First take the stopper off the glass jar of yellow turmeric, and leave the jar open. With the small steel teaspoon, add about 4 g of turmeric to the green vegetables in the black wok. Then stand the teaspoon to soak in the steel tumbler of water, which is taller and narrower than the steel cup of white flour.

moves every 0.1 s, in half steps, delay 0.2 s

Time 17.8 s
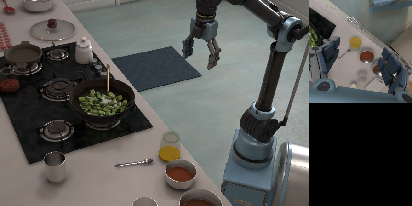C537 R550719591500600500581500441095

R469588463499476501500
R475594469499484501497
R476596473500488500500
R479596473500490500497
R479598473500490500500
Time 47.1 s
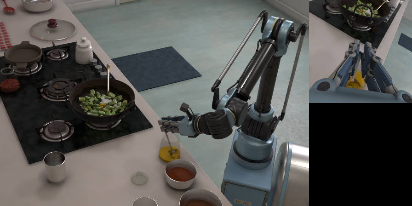C537 R525782575432549554562500578012

R487484512485500484500
R479480519483500481500
R473482524481498476500
R470482527479498473500
R470480527479500473500
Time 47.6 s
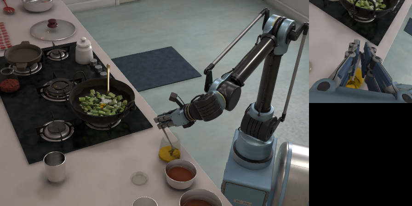C537 R520780579443568546562500578012

R469476528480500478500
R469474525483500481500
R478464520488500487500
R488454511493500493500
R497452506496500496500
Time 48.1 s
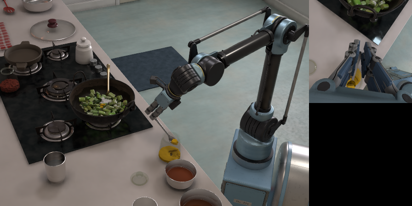C537 R511774586460586532562500578012

R499460501497500497500
R500476500
hold
hold
hold
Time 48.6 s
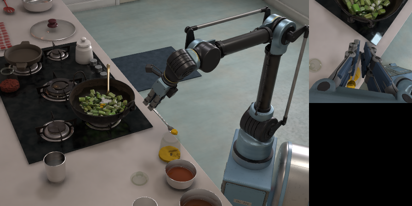C537 R510765587463588529562500579012

hold
hold
R500480500
R499462501
R497440506
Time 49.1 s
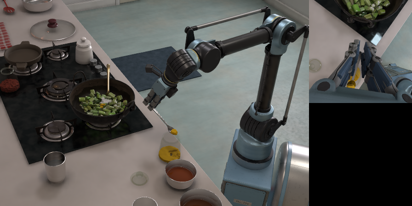C537 R510765587463588529562500579012

R489424512
R468424527
R447440543501502501500
R431466555
R423486561503502503500
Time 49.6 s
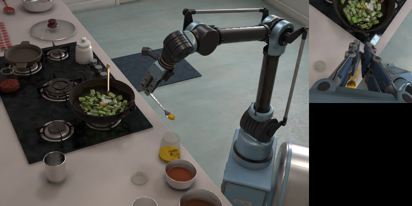C537 R504748591464589529562500579012

R419496565
R419496565
R419498565
R419498565503502503500
R419498565
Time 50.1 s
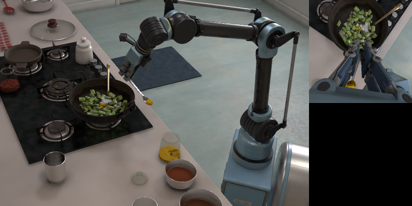C537 R483745608464588530563500578012

R416498565
R417496567
R419496565501502504500
R419498565
R420500564
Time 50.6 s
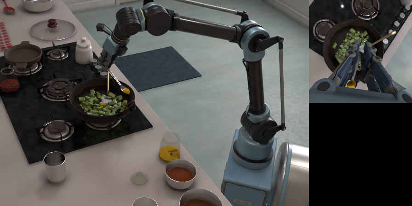C537 R461745625463588531564499577012

R426506559505500506500
R438512548509502510500
R457522531515502516500
R478532515517500519500
R496532501520500525500
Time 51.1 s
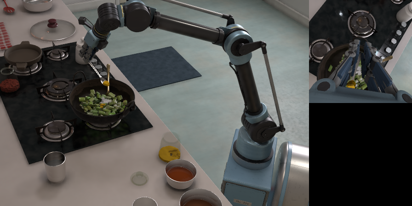C537 R441747640459584535565500576012

R506526492521500527500
R519508483524500527500
R527492476524500527500
R533484470526500528500
R534484469526500528500
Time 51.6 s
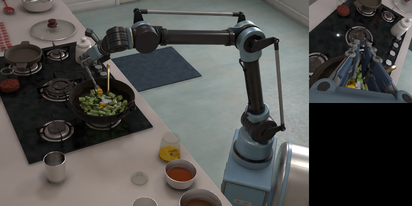C537 R442753639442564550565500576012

R536486468526500528500
R537488466524500527500
R537492466524500527500
R536494468524500527500
R532498473519500524500
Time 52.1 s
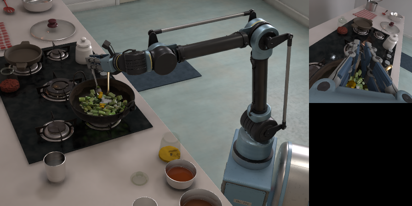C537 R450750631429535561565500576012

R527500479515502519500
R515498487509502510500
R506498495
hold
hold
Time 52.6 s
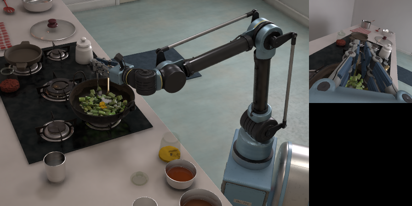C537 R457749626425514565565500576012

hold
hold
hold
hold
hold
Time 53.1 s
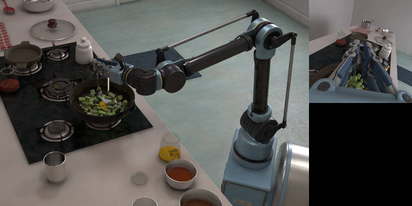C537 R457750626425514565565500576012

hold
hold
hold
hold
hold
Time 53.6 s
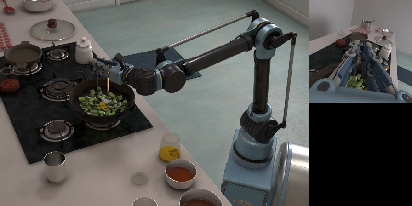C537 R457750626425514565565500576012

hold
hold
hold
hold
hold
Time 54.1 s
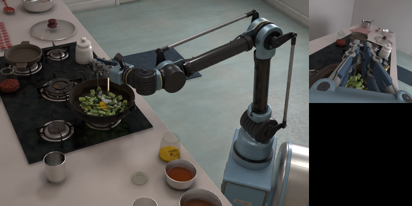C537 R457750626425514565565500576012

hold
hold
hold
hold
hold
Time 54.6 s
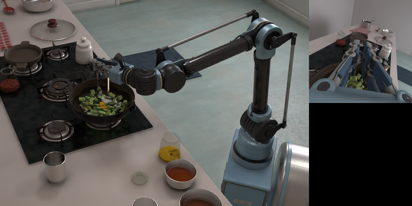C537 R457750626425514565565500576012

hold
hold
hold
hold
hold
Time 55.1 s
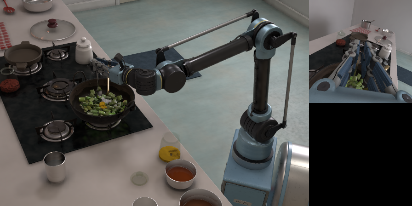C537 R457750626425514565565500576012

hold
R499480496499498499500
R495462488499496499500
R483452467497494497500
R472452442496492496500
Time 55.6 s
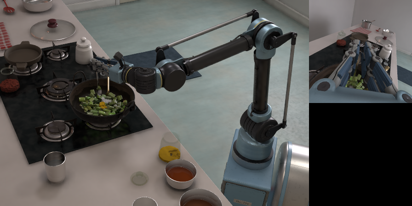C537 R456747625425515564565500576012

R462468416496492496500
R457486402496490496500
R451498393499490496500
R451500393497490494500
R452500390496492496500
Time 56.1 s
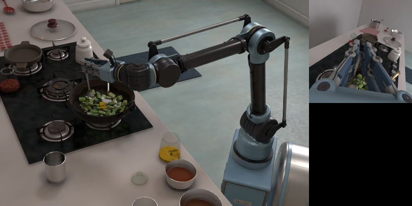C537 R447739606421521558559500581012

R451500393496492496500
R451500393496490496500
R451500393496490496500
R453500392497490497500
R451502393497490497500
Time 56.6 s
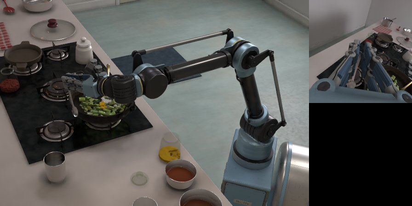C537 R434740577419527551553500585012

R453500394496490496500
R453504397496490496500
R459524407497492497500
R467546422499494499500
R476550446499494499500
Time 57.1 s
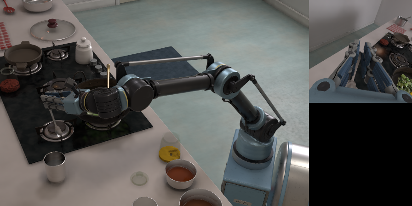C537 R421741549417533544547500588012

R486540467
R495522486
hold
hold
hold
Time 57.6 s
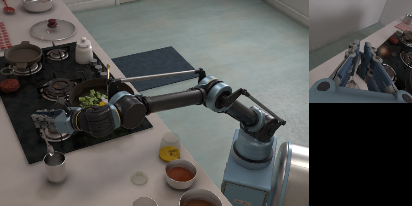C537 R416751539416534541544500590012

hold
hold
hold
hold
hold
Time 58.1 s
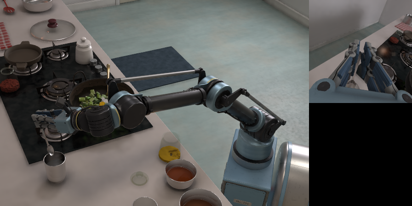C537 R416751539416534541544500590012

hold
hold
hold
hold
hold
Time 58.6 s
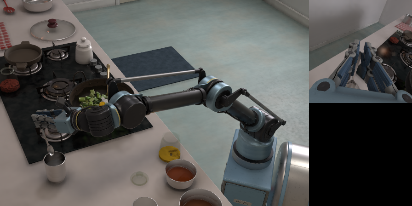C537 R416751539416534541544500590012

hold
hold
hold
hold
hold
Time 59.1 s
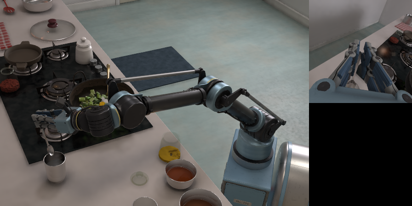C537 R416751539416534541544500590012

hold
hold
hold
hold
hold
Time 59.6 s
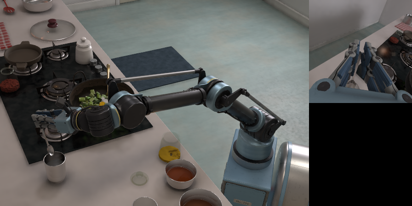C537 R416751539416534541544500590012

hold
hold
hold
hold
hold
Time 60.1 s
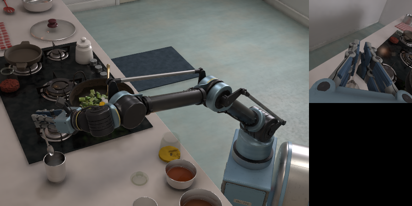C537 R416751539416534541544500590012

hold
hold
hold
hold
hold
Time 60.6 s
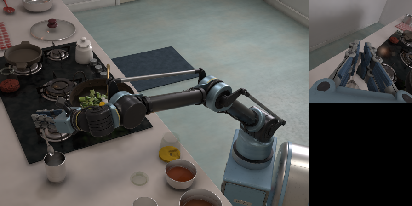C537 R416751539416534541544500590012

hold
hold
hold
hold
hold
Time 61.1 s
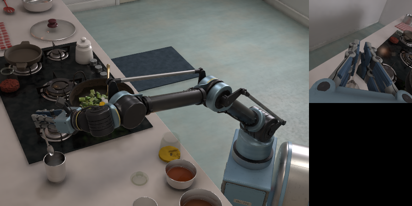C537 R416751539416534541544500590012

hold
hold
hold
hold
hold
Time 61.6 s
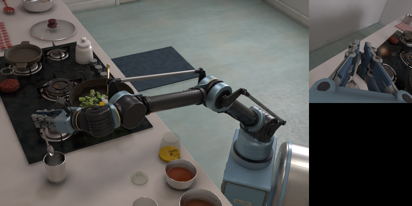C537 R416751539416534541544500590012

hold
hold
hold
hold
hold
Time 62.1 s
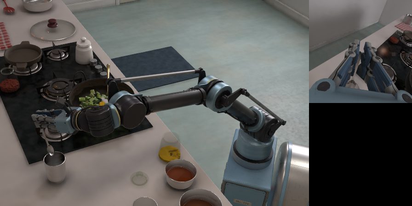C537 R416751539416534541544500590012

hold
hold
hold
hold
hold
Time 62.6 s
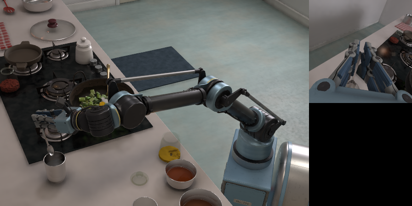C537 R416751539416534541544500590012

hold
hold
hold
hold
hold
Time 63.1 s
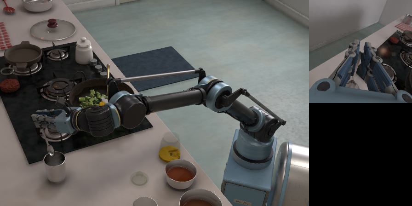C537 R416751539416534541544500590012

hold
hold
hold
hold
hold
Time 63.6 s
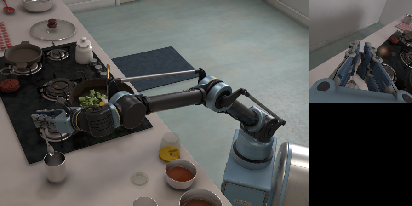C537 R416751539416534541544500590012

hold
hold
hold
hold
hold
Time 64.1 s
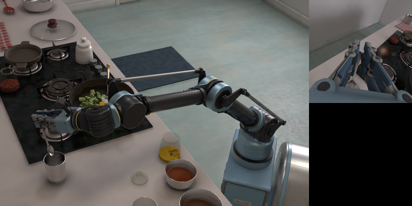C537 R416751539416534541544500590012

hold
hold
hold
hold
hold
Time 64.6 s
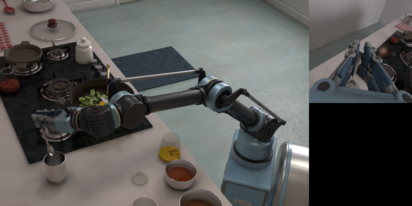C537 R416751539416534541544500590012

hold
R504500499
R504514499
R506530497499500499500
R507546496499500496500
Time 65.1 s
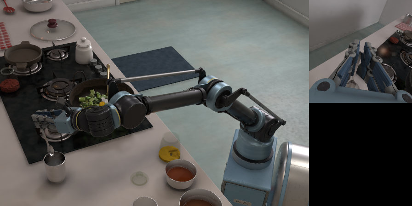C537 R416752539416534541544500590012

R509558495497500494500
R507564496496500493500
R506562497496500493500
R504558499496500490500
R501554499495500488500
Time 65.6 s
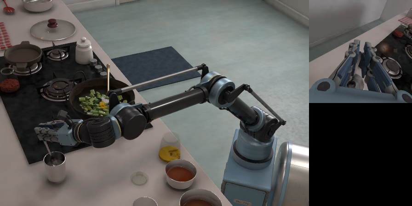C537 R417767538417538540544500590012

R500542500495500491500
R499532501496500493500
R501524501497500494500
R501518501
R501508499499500499500
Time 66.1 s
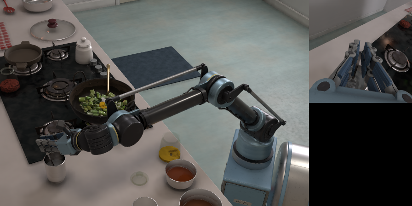C537 R417779538420545539544500590012

R500502500499500499533
hold
hold
hold
hold
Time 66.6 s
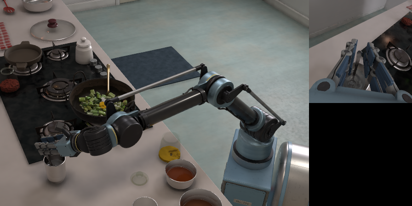C537 R417781539420547538544500590034

hold
hold
hold
hold
hold
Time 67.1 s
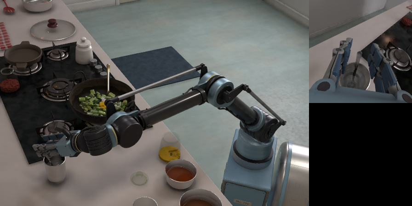C537 R417781539420547538544500590045

hold
hold
hold
R517486492500500500504
R532474485500500500512
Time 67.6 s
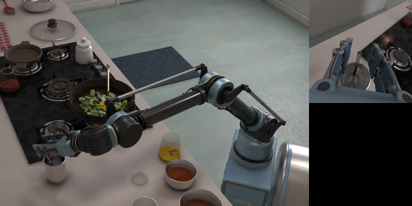C537 R417781539420547538544500590045

R548460475
R555452472500500500521
R557438470
R548426475500502500539
R539414481
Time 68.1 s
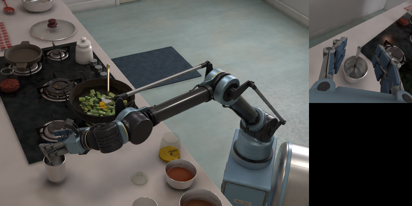C537 R427772534420547538544500590076

R530410486501500501532
R523424490
R517446492
R510472496
hold
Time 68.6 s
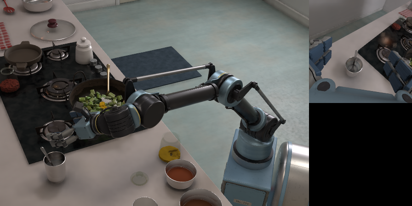C537 R435752530421547539544500590120

hold
hold
hold
hold
hold
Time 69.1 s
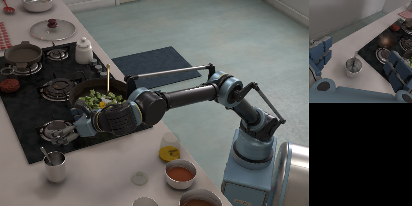C537 R436750529420547539544500590119

hold
hold
hold
hold
hold
